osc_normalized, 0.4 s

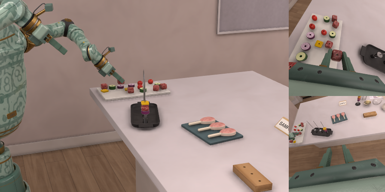R 524 -125 391, 48 52 -70, 74 -68 1, 34. L 420 501 102, 53 47 -70, 67 -74 0, 31. Base. Camera 1447 -1416 734, -40 86 -32, 91 42 -1

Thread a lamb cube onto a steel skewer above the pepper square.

[0.000, 0.000, 0.000, 0.000, 0.000, 0.000, 0.38, 0.294, -0.398, 0.281, -0.002, 0.002, -0.094, 0.45, 0.000, 0.000, 0.000]
